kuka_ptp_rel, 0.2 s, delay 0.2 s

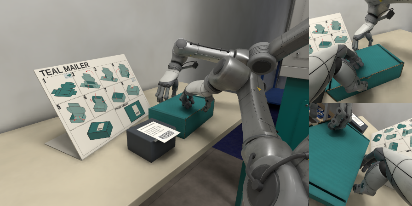R joints 44 20 -21 67 67 -84 -63, 702 -146 54, 0 0 -100, 4 100 0, 46, tips 14 20 134, 25 82 136, 7 81 135, -11 82 131. L joints 19 13 -56 112 -8 -70 72, 529 -78 96, 12 -43 -90, -99 4 -15, 45, tips 14 -20 134, 25 -81 135, 6 -82 135, -11 -83 131. Torso joints 802. Base. Camera 252 580 372, 56 -75 -36, -81 -59 -1

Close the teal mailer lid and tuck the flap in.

R: PTP_REL {A1 0.25, A2 0.10, A3 0.08, A4 -0.06, A5 0.12, A6 -0.20, A7 0.07}
R: GRIP(45.1)
R: SET_index({index_x -0.1, index_y -1.2, index_z -0.2})
L: PTP_REL {A1 0.07, A2 0.18, A3 0.17, A4 0.50, A5 0.26, A6 -0.38, A7 -0.15}
L: GRIP(44.5)
